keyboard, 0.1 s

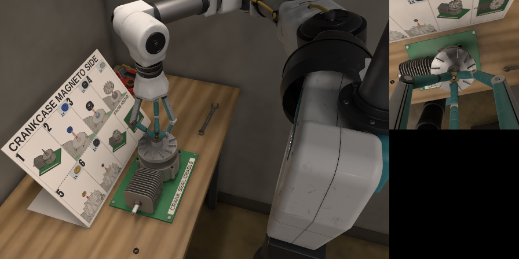R -100 649 628, 0 100 1, 86 0 52, 11, tips 0 -10 198, 11 6 199, -10 6 199. Base. Camera 815, 0 71 70, 100 0 0

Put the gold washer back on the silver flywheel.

> f2 x11
